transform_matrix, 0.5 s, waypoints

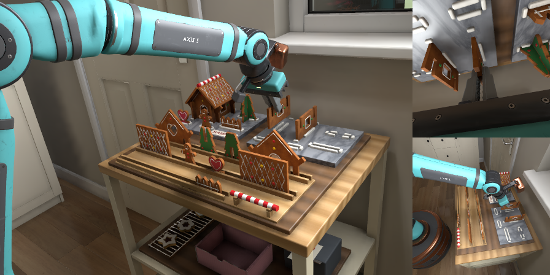R 889 132 101, 48 14 -87, -27 96 0, 7. Camera 238 -586 482, 46 78 -42, 83 -55 -13
matrix: -0.834 -0.270 0.481 0.889 -0.232 0.963 0.137 0.132 -0.500 0.003 -0.866 0.101; gripper: 0.007

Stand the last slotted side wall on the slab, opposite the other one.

matrix: -0.829 -0.289 0.480 0.893 -0.249 0.957 0.145 0.130 -0.501 0.001 -0.865 0.097; gripper: 0.006
